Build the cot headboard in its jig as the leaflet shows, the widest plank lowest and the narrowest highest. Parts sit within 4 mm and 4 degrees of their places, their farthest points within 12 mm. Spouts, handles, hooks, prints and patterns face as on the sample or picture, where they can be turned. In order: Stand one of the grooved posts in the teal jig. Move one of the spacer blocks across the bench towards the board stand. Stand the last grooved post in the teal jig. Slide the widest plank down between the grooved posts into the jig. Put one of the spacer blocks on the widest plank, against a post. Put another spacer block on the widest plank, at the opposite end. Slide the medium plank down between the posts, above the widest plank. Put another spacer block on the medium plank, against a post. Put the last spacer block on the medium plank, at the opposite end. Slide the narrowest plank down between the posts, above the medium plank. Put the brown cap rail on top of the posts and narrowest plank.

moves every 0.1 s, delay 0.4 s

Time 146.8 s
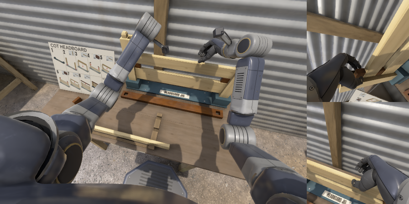C557 R556594376458587525525484596031t515524624i522570625m504570626r487571622l472572609e572608281 L478595395445581519471502404029t515475624i523431625m506431625r490459561l478460554e452598318

L458518466504489485500r500500502l501500501
L457520465504489486500
L458521465504489486500r500501501
L458521465505489486500r500501501l500501501
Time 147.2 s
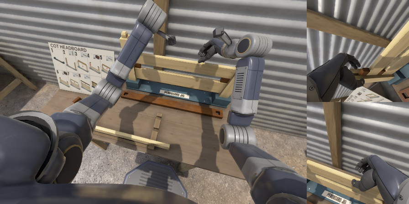C557 R556594376458587525525484596031t515524624i522570625m504570626r487571622l472572609e571608281 L480586386452586519479510403039t515480625i523426625m506426625r490459563l478460558e453597319

L458520465505489486500e485531454
L458520465504489486500
L458521466504490486500
L458522467505489486500
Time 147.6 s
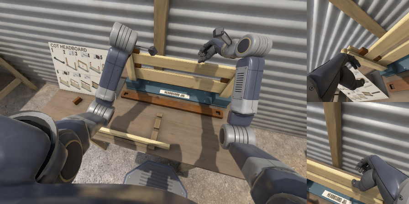C557 R556594376458587525524484596031t515524624i522570625m504570626r487571622l472572609e572608281 L461596370472594519501520402039t515480625i523426625m506426625r490460565l479460559e443617300

L458522471505489486500
L457523475504489486500
L456525479504489486500
L456526484505489486500
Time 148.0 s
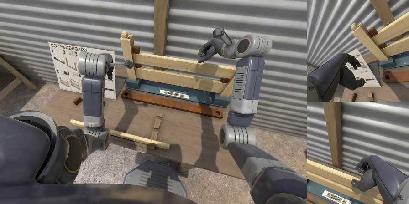C557 R556594376458587525524484596031t515524624i522570625m504570626r487571622l472572609e572609281 L443605355490597523521525405039t515480625i523426625m506426625r490460566l479461560e442629276

L456527489505489485500
L456528494505489485500
L456529499505489486500
L456530503505489486500
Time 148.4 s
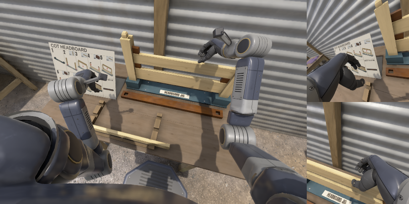C557 R556594376458587525525484596031t515524624i522570625m504570626r487571622l472572609e572609282 L425616345507595530542524413039t515480625i523426625m506426625r490460566l479461560e449633258

L456531508506489486500
L456532513505489486500
L457531515505489486500
L458531516505489486500
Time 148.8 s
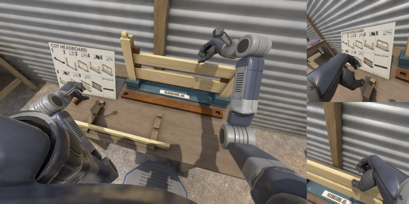C557 R556594376458587525525484596031t515524624i522570625m504570626r487571622l472572609e572609282 L406629344522589539561519423039t515480625i523426625m506426625r490460566l479461560e452633256

L462528515504490488500
L468524513504491490500
L477517510503494493500
L486511507502496495500
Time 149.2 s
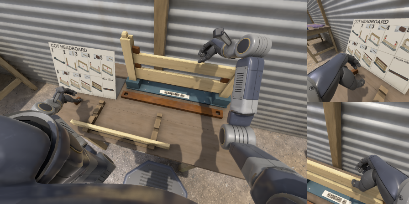C557 R557594376458587525525484596031t515524624i522570625m504570626r487571622l472572609e572609282 L387643350534579551576509435039t515480625i523426625m506426625r490460566l479461560e445632262

L494504503
hold
hold
hold
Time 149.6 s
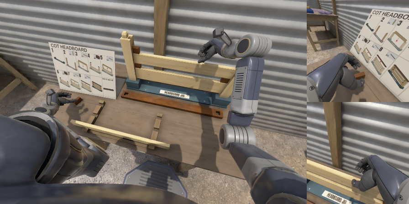C557 R557594376458587525525484596031t515524624i522570625m504570626r487571622l472572609e572609282 L375651355538571558583501444039t515480625i523426625m506426625r490460566l479461560e440631267

hold
hold
L501499500
hold
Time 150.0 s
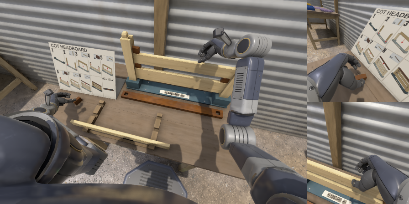C557 R556594376458587525525484596031t515524624i522570625m504570626r487571622l472572609e572609282 L374653356539570560584500445039t515480625i523426625m506426625r490460566l479461560e439631268

hold
L501499499
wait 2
L501505499
L501511499
L501515499
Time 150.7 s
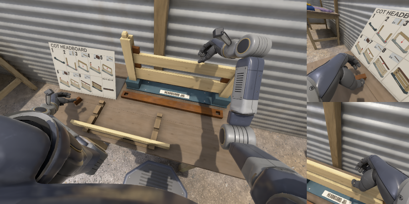C557 R556594376458587525525484596031t515524624i522570625m504570626r487571622l472572609e572609282 L374653357539570560584500445039t515480625i523426625m506426625r490460566l479461560e439631268

L501516500t500495500i500504500m500504500
L501516500t500487500i500511500m500512500
L501515499499500500500t500487500i501511500m500512500
L501512499t500488500i500512500m500512500
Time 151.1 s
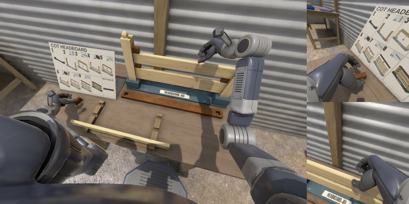C557 R556594376458587525525484596031t515524624i522570625m504570626r487571622l472572609e572609282 L374657357539570560584500445039t515480625i523426625m506426625r490460566l479461560e440631268

L500508499t500496499i500502500m500502499
L501504499t501488495i499505498m500505497r500499498l500500498
Lt502477491i498509496m500509495r500500497l501500497
Lt503473488i498513495m499512494r500500497
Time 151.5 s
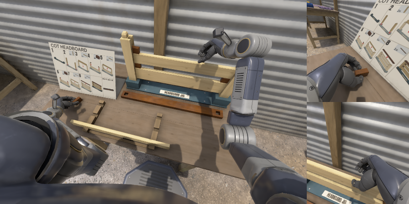C557 R557594376458587525525484596031t515524624i522570625m504570626r487571622l472572609e572609282 L374664357539571559584500445015t515468625i524438626m506438626r490460566l479461560e440631268

Lt502475489r500500497l501499497
Li498513495m499513494r500500497
R501498497 L500497499t502475490i498514495r500500497l500500498
R504494488 L502487499r500500497l500500498
